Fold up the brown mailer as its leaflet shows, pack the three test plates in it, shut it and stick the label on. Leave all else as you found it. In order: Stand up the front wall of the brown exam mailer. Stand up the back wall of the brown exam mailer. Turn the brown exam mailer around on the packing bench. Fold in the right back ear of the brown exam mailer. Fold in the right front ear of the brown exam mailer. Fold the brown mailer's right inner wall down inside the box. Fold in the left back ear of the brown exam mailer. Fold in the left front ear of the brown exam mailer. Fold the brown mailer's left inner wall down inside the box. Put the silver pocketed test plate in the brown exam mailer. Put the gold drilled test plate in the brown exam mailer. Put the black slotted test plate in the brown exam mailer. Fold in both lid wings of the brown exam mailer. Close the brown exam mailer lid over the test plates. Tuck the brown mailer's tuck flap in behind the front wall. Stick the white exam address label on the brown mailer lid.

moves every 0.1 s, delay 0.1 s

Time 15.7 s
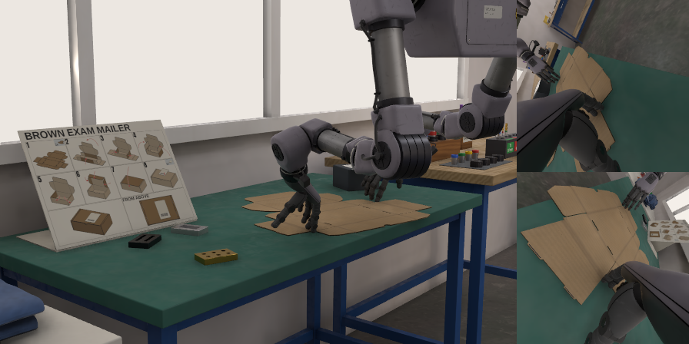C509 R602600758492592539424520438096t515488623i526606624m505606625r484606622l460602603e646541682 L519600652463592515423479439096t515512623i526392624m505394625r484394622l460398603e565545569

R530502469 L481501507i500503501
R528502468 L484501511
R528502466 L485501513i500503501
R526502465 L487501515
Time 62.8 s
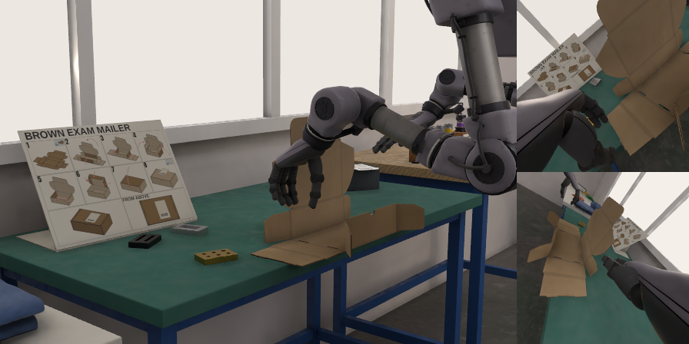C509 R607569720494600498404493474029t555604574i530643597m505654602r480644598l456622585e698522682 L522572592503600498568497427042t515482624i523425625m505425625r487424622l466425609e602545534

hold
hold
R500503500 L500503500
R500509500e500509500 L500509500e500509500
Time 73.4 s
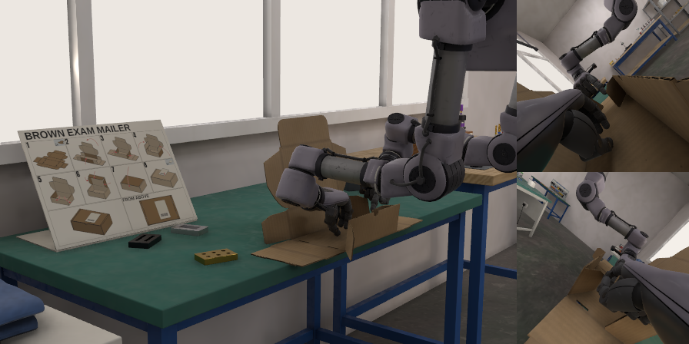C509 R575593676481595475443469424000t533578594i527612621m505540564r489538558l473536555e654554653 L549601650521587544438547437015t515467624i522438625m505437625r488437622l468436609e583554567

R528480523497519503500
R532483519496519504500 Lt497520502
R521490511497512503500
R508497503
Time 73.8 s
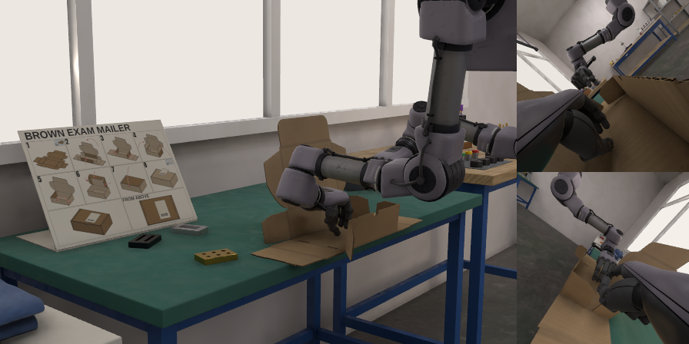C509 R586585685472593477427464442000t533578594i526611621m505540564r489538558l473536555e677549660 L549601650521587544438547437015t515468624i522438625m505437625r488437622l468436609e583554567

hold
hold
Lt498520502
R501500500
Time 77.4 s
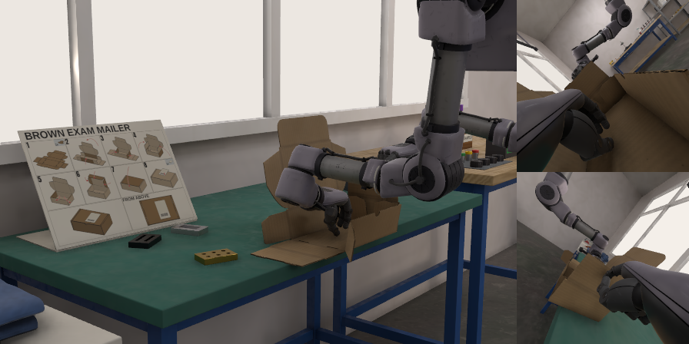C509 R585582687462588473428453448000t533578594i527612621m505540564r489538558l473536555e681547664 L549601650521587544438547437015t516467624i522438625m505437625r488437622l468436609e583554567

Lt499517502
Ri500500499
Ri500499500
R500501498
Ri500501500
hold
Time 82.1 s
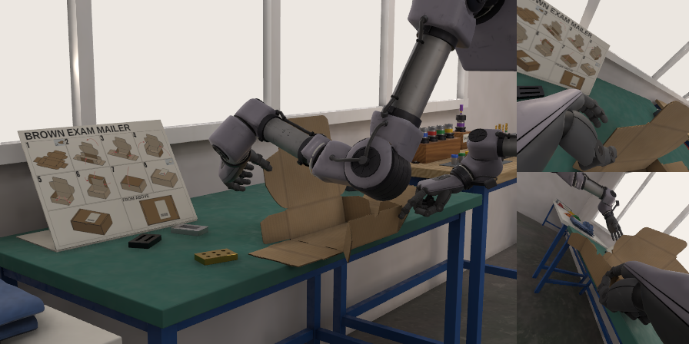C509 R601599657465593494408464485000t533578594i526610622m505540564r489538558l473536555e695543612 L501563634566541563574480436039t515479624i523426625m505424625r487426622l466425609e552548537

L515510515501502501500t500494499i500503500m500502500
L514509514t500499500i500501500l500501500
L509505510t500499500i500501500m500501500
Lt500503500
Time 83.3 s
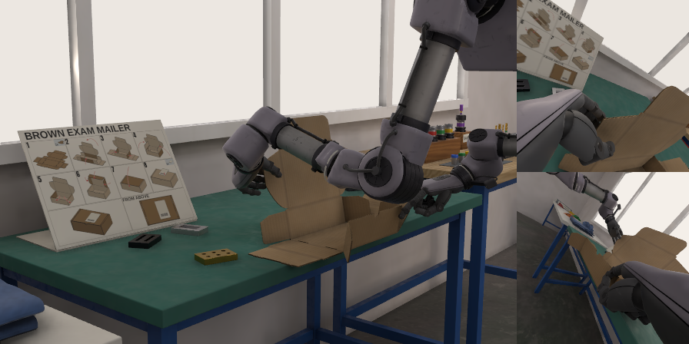C509 R601599657465593494408464485000t533578594i526610622m505540564r489538558l473536555e695543612 L506566640566541562573481435022t515472624i522435625m505436625r488436622l468436609e558551544

Lt500495500i500504500m500505500r500505500l501505500
Li500505500m500505500r500505500l501505500
Lt500496500i500505500m500505500r500505500l501505500
Lt500495500i500505500m500505500r500505500l501505500
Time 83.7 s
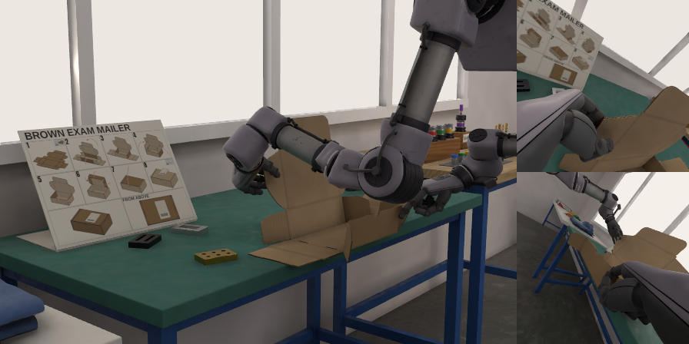C509 R601599657465593494408464485000t533578594i526610622m505540564r489538558l473536555e695543612 L506566640566541562573481435011t515467624i522440625m505442625r488443622l470442609e558551544

Lt500495500i500505500m500505500r500506500l501505500
Lt500495500i500505500m500505500l501504500
Lt500495500i500505500m500504500
Lt500493498i500503499m500502499r500502499l501503500
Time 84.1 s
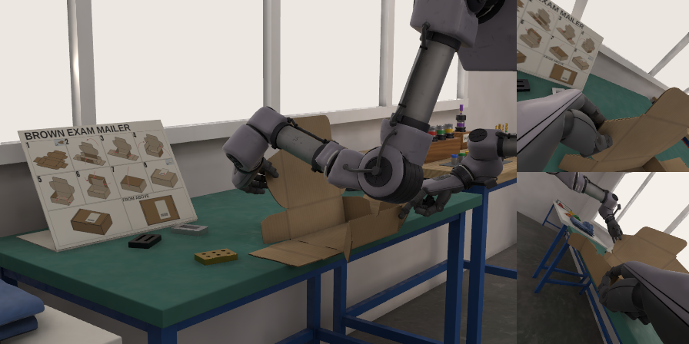C509 R601599657465593494408464485000t533578594i526610622m505540564r489538558l473536555e695543612 L506566640566541562573481435001t515463625i521446626m505447626r489447622l471447609e558551544

Lt502479491i499509495m500505496r500504498
Lt504467483i499515492m500509495r500506497
Lt505465480i499518491m500510494
Lt505466481i498520490m500511494l500501500
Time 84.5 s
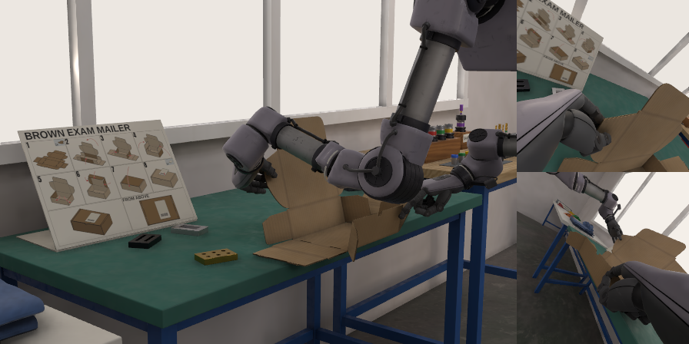C509 R601599657465593494408464485000t533578594i526610622m505540564r489538558l473536555e695543612 L506566640566541562573481435000t515459623i521447625m505447625r489449621l471449609e558551544

hold
Ll500501500
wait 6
R498500499
R496499499500501500500
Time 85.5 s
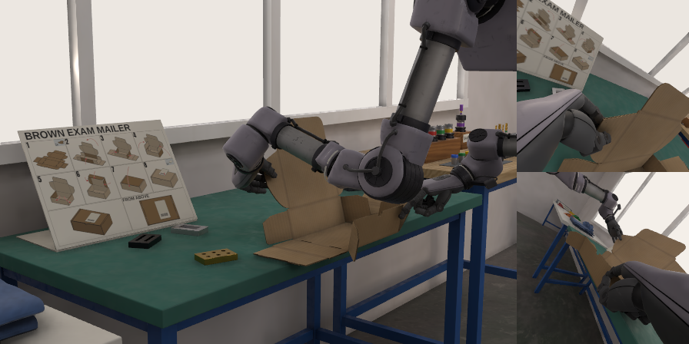C509 R600599657465593494408464485000t533578594i526610622m505540564r489538558l473536555e695543611 L506566640566541563573481435000t515459623i521447625m505448625r489449621l471450609e558551544

R494499499500502500500
R495499499500502500500 L501500499
R496499501 L505501495503500503500
R496499503i500501499 L510502491506500507500
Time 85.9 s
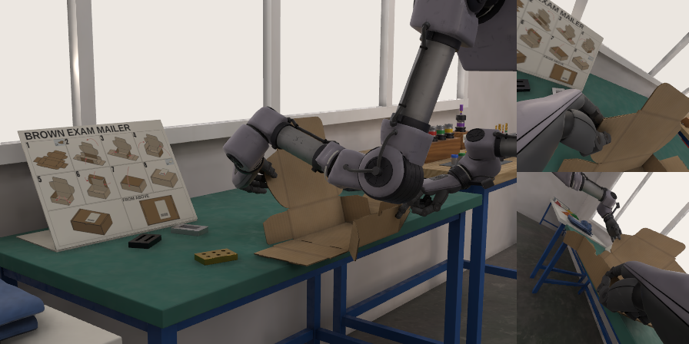C509 R598599657464593494408464487000t533578594i526610622m505540564r489538558l473536555e692543609 L507566639565541563574483434000t515459623i521447625m505448625r489449621l471450609e558551542

R496499503 L514503488508500509500
R496499503i500501499 L514504488507500508500
R498499502 L509505492504500505500
hold
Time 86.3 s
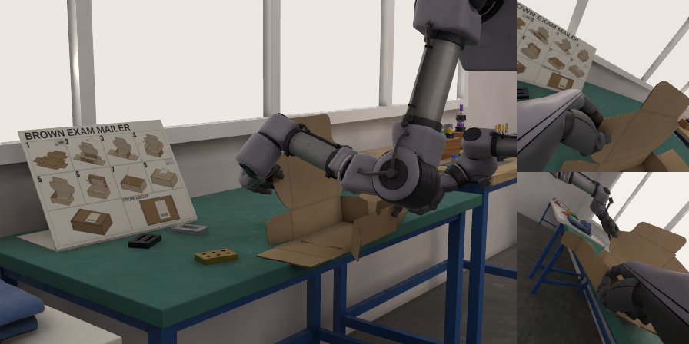C509 R597599658464593494408464487000t533578594i526610621m505540564r489538558l473536555e691544610 L511566635560542568575498434000t516459623i521446625m505448625r489449621l471450609e563551534

hold
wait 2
R502500499 L503505499
R503500499
hold
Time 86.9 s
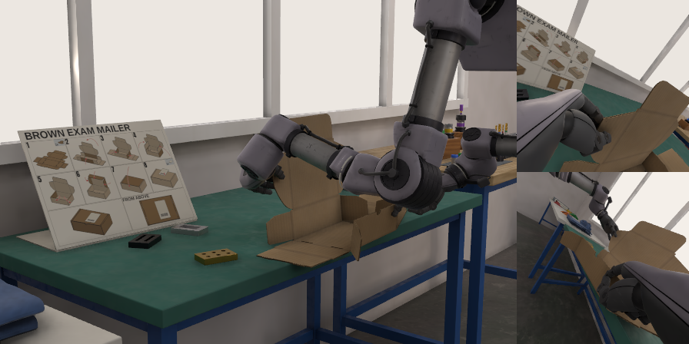C509 R597599658464593495408464487000t533578594i527610621m505540564r489538558l473536555e691544610 L511566635560542568575499434000t516459623i521446625m505448625r489449621l471450609e563551534

hold
hold
R506500497
R513501497
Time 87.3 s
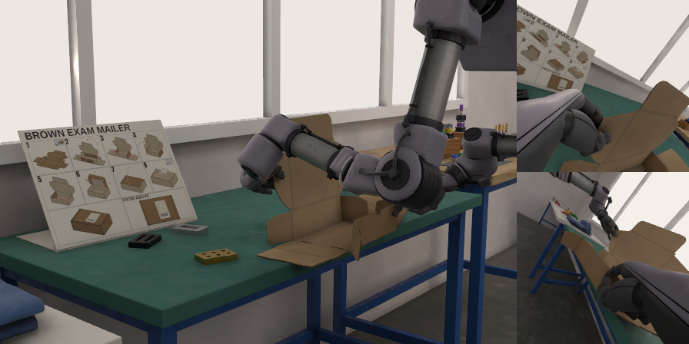C509 R598599657464593495408464487000t533578594i527611621m505540564r489538558l473536555e692544610 L511566635560542568575499434000t516459623i521446625m505448625r489449621l471450609e563551534

R526505508500499503500
R536509522499498507500
R537511534499498509500
R534513540498498509500
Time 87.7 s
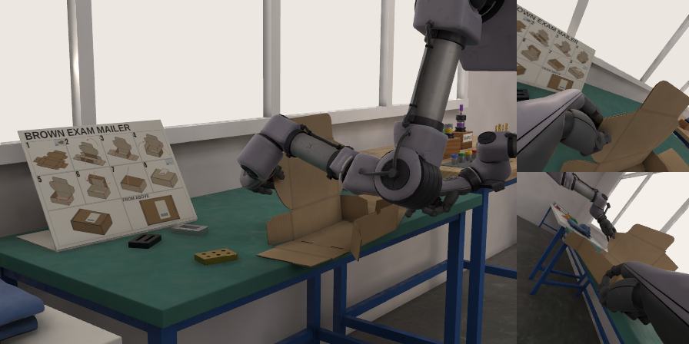C509 R610602665457590493411457485000t533578594i527611621m505540564r489538558l473536555e711536630 L511566635560542568575499434000t516459623i521446625m505448625r489449621l471450609e563551534

R529514541498498509500
R529513542498498509500
R520512540498499512500 Lt504468482m500512494
R494513536497503520500
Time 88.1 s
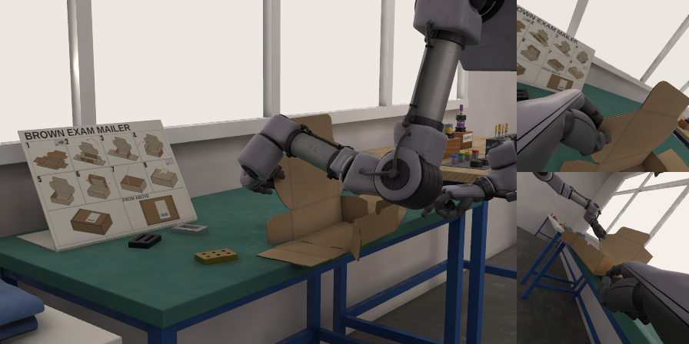C509 R620607682446583490418445484000t533578594i527611621m505540564r489538558l473536555e715529657 L511566635560542568575499434000t516459623i521447625m505448625r489449621l471450609e563551534

R470511527496506525500
R462502513497505519500
R469491504498501508500
R481479502500495499500
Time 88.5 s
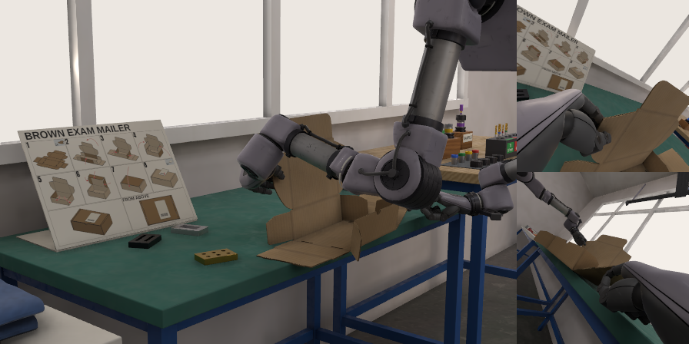C509 R606607689426566490434425491000t533578594i527611621m505540564r489538558l473536555e700540658 L511566635560542568575499434000t516459623i521447625m505448625r489449621l471450609e564551534

R487471504501490494500
R487469505502487492500
R484470503502486492500i500499501
R481472501503485492500
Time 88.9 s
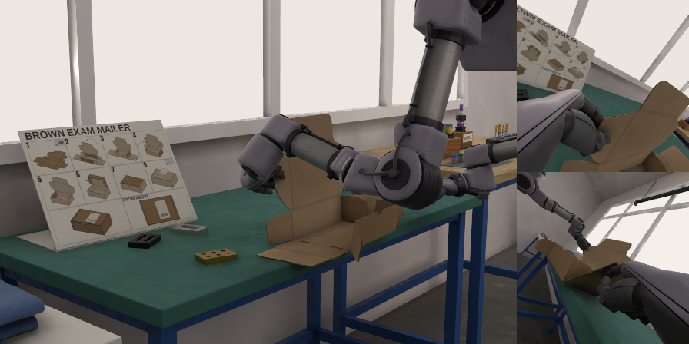C509 R600595691435573479430432477000t533578594i526610621m505540564r489538558l473536555e701538663 L511566635560542568575499434000t516459623i521447625m505448625r489449621l471450609e563551534

R478474500503484491500
R475476499504484490500i500501500
R473478498505484490500i500502499
R471481497506483490500
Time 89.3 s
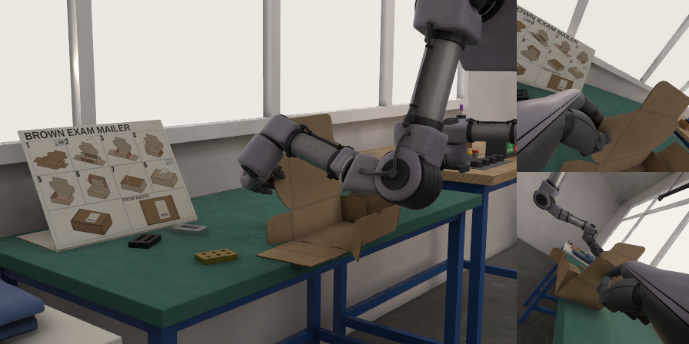C509 R590585690451583471429444457000t533578594i526609622m505540564r489538558l473536555e690542667 L511566635560542568575499434000t516459623i521447625m505448625r489449621l471450609e563551534

R473485497506484490500i500502499
R484491498504491494500
Ri500502499
hold
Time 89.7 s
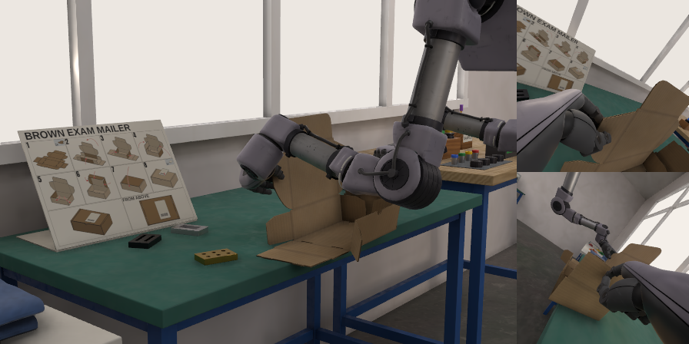C509 R583581689464588470432453444000t533578594i526610621m505540564r489538558l473536555e676547667 L511566635560542568575499434000t516459623i521447625m505448625r489449621l471450609e563551534

R501501499i500502499
hold
Rt500499501i500500501
Rt499490511i500499501m500499507r500499502
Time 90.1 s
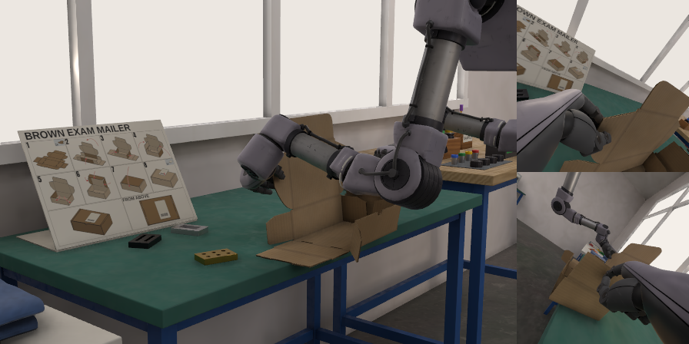C509 R583582689463588470432453444000t533578594i526610621m505540564r489538558l473536555e676547667 L511566635560542568575499434000t516459623i521447625m505448625r489449621l471450609e563551534

Rt495463528i500497502m500504531r501495516l501497508
Rt490436530i500496502m500527553r500516551l500501533
Rt485426517i499495503m500559550r497549560l495529552
Rt487444502i500498502m500554528r495566541l487564539
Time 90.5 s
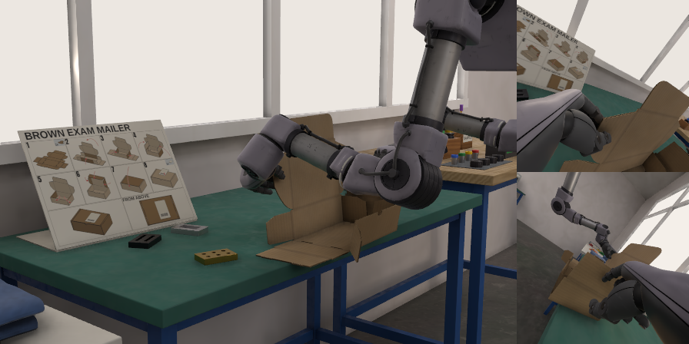C509 R583582689463588470432453444054t523517628i526606624m505566619r489552610l473538591e676547667 L511566635560542568575499434000t516459623i521447625m505448625r489449621l471450609e563551534

Rm500533506r496547512l487562513
Rm500517500r498521500l493533496
Rr499512498l498510496
Rl499504498
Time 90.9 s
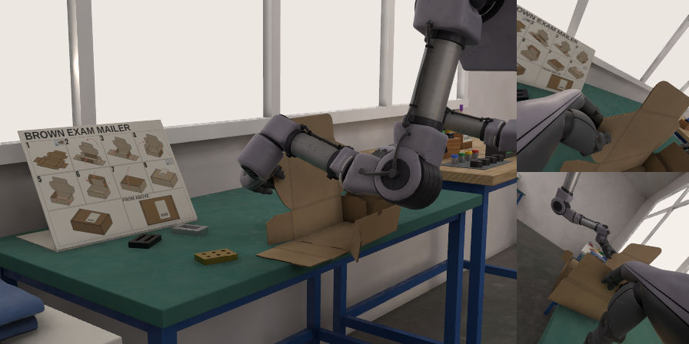C509 R583582689463588470432453444096t516488623i526604625m505605626r484601623l461598605e676547667 L511566635560542568575499434000t516459623i521447625m505448625r489449621l471450609e563551534

Rt499502501i500501500m500499500r500503499l500501499
R496499497501497499500r500499500l500501500
R488496492502494498500t499500500m500501500r500499500l500502499
R482495489503493498500t500502501i500498501m500498500r500497500l500500501
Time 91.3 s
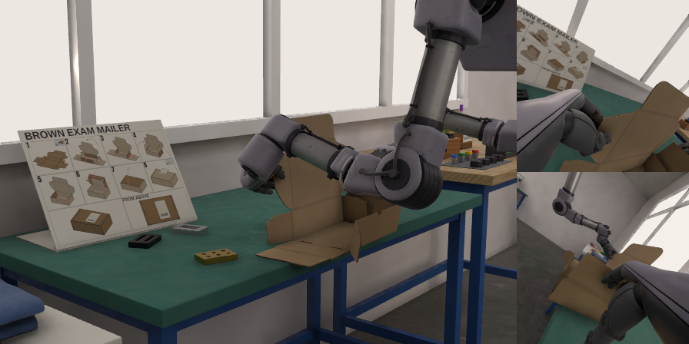C509 R581581688465589470434454441096t515490624i526603625m505604626r484604622l461601604e672548666 L511566635560542568575499434000t516459623i521447625m505448625r489449621l471450609e563551534

R483496488503494498500t500504501m500500499r500495500l501497502
R486499488502495499500t500515503i500493502m500497500r500495500l501496502
R488501488501496500500t501529503i499487502m500493500r500496500l501497502
R489504488502497500500t501529502i499488502m500492501
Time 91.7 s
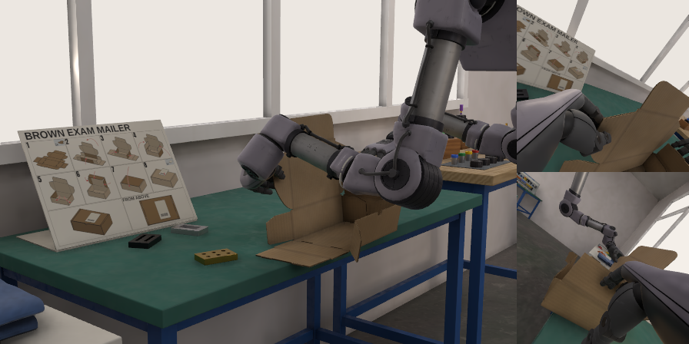C509 R575580683469590470438456434077t515505627i525594628m505600626r485599622l461597606e662551661 L511566635560542568575499434000t516459623i521447625m505448625r489449621l471450609e563551534

R490506488502498499500t502532497i499485500m500491500r500498500l500498501
R491507487502498499500t501515497i500495498m500496500r500497500l500498501 L503506497500501501500t503468483i498521490m500512493
R492509488502498499500t499488498i500501497m500485500r501484500l502489503 L506505495501501502500
R493511489503499498500t498478500i501508497m500489500r501488500l502492502 L508505494502500503500
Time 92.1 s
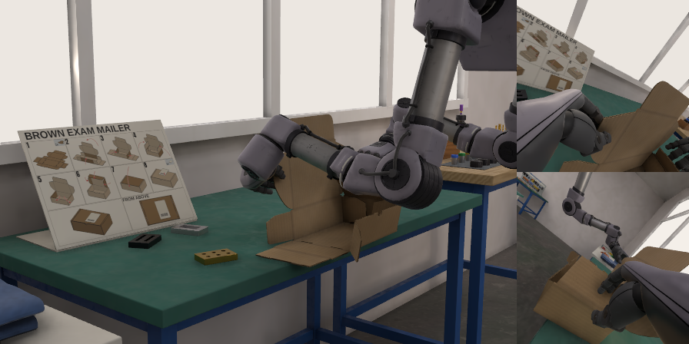C509 R571582679470591471440459431041t516528625i523579627m505589626r485592622l463591608e655553656 L511566635560542568575501433000t516459623i521447625m505448625r489449621l471450609e564551533

R494512490503499498500t499484500i501506498r501492500l501494502 L508506493502500503500
R494512491504499498500t500497500i500500498m500495500r501494500l501495500 L508506494502501503500
R495513492505499497500t500498500i500502499m500501500r500499500l501497500 L508505494502501504500
R496514493506499496500t500496500i500503500m500506501r500502500l500501499 L507506495
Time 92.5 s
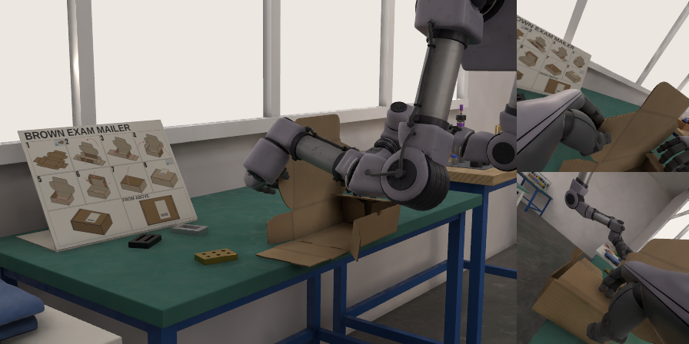C509 R568587675473593476440464428052t515513625i524582624m505579625r486581622l465582610e650554650 L514566633558542570574508434000t516459623i521447625m505448625r489450621l471450609e566551529

R497514494506499496500t500499500i500500501m500505501r500501500l500501500 L504506497
R497513495506499496500t500500499m500503500 L502506498499500500500
R499511497507499496500t500498500i500499501m500501500r500499500l500499500
R499511497507499495500t500501500m500500499r500497500l501497500
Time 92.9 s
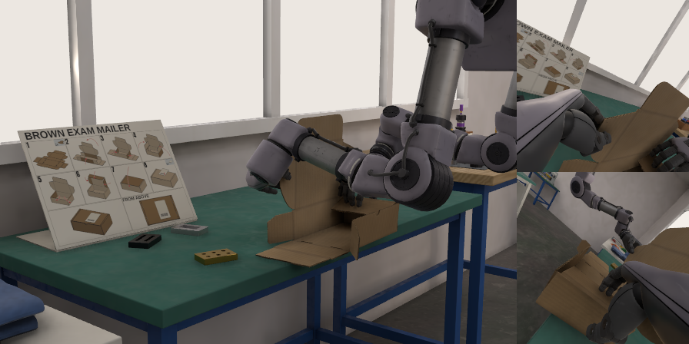C509 R566592674478596484440474425058t515511625i524583625m505585625r486583622l464583610e644554644 L514566633557542570574510434000t516459624i521447625m505448625r489450621l471450609e567551528

R500511498506499495500t500504500i500498500m500499500r500495500l501495500
R500510498505499496500t501509499i500494500m500498500
R502509500505499497500m500498500
R502507500505499497500t500506500i500495500m500497500r500498500l500498500
